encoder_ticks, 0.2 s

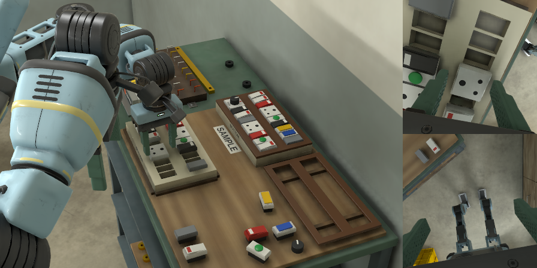R joints 144 18 -71 89 -64 115 -99, 427 -62 359, 0 0 -100, 0 -100 0, 110. L joints 116 67 -87 117 -90 91 -10, 444 332 70, 0 0 -100, -87 -50 0, 56. Torso joints 387. Base. Camera 628 -751 934, -6 79 -60, 100 6 -2
3684,2253,1237,3061,1320,3354,922,110,3369,2815,1057,3381,1021,3083,1930,56,387,0,0,2048

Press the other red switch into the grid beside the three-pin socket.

3683,2253,1237,3062,1320,3354,922,110,3391,2759,1042,3339,1031,3084,2108,56,387,0,0,2048
